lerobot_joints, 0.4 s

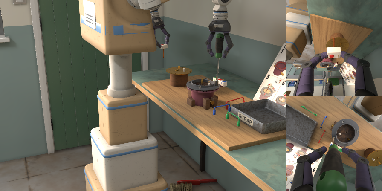R joints 111 16 -113 99 -70 16 54, 391 -160 250, 0 0 -100, -47 88 0, 40, tips 0 -28 146, 0 28 147. L joints 84 71 -91 124 -59 6 -22, 332 270 219, 13 -47 -88, 97 26 0, 31, tips 0 24 146, 0 -23 146. Torso joints 626. Base. Camera -451 -1400 591, 35 87 -34, 93 -37 -1
{"right_j1.pos": 110.7, "right_j2.pos": 16.2, "right_j3.pos": -112.7, "right_j4.pos": 99.1, "right_j5.pos": -70.4, "right_j6.pos": 16.5, "right_j7.pos": 53.7, "right_grip.pos": 32, "right_thumb_x.pos": 0.0, "right_thumb_y.pos": -28.4, "right_thumb_z.pos": 145.9, "right_index_x.pos": 0.0, "right_index_y.pos": 28.3, "right_index_z.pos": 146.8, "left_j1.pos": 84.2, "left_j2.pos": 71.1, "left_j3.pos": -90.8, "left_j4.pos": 123.7, "left_j5.pos": -59.1, "left_j6.pos": 5.8, "left_j7.pos": -22.4, "left_grip.pos": 24, "left_thumb_x.pos": 0.0, "left_thumb_y.pos": 24.0, "left_thumb_z.pos": 145.6, "left_index_x.pos": 0.0, "left_index_y.pos": -23.2, "left_index_z.pos": 146.4, "t1.pos": 626.0, "forward.pos": 0.0, "left.pos": 0.0, "turn_left.pos": 0.0}

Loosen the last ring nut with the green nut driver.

{"right_j1.pos": 110.3, "right_j2.pos": 16.4, "right_j3.pos": -112.2, "right_j4.pos": 98.8, "right_j5.pos": -70.9, "right_j6.pos": 16.1, "right_j7.pos": 109.5, "right_grip.pos": 32, "right_thumb_x.pos": 0.0, "right_thumb_y.pos": -28.2, "right_thumb_z.pos": 145.8, "right_index_x.pos": 0.0, "right_index_y.pos": 27.9, "right_index_z.pos": 146.8, "left_j1.pos": 84.2, "left_j2.pos": 71.1, "left_j3.pos": -90.8, "left_j4.pos": 123.7, "left_j5.pos": -59.0, "left_j6.pos": 5.8, "left_j7.pos": -22.5, "left_grip.pos": 12, "left_thumb_x.pos": 0.0, "left_thumb_y.pos": 12.2, "left_thumb_z.pos": 141.8, "left_index_x.pos": 0.0, "left_index_y.pos": -7.1, "left_index_z.pos": 140.8, "t1.pos": 626.3, "forward.pos": 0.0, "left.pos": -0.1, "turn_left.pos": 0.0}
